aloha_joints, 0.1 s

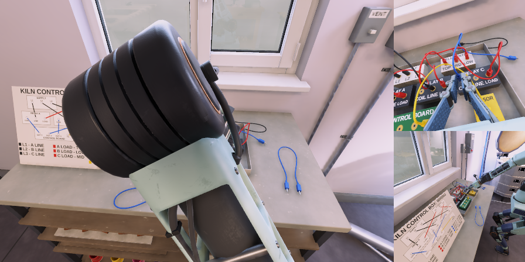R joints -69 33 -62 128 -40 -17 69, 590 106 88, 75 0 -67, 0 -100 -1, 11. Torso joints 242. Base. Camera 5 142 589, 77 6 -63, 8 -100 0
[-1.212, 0.582, -1.087, 2.238, -0.705, -0.305, 1.204, 0.08, 0.242, 0.000, 0.000, 0.000]

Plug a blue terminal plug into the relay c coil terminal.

[-1.187, 0.579, -1.078, 2.234, -0.718, -0.313, 1.199, 0.00, 0.242, 0.000, 0.000, 0.000]
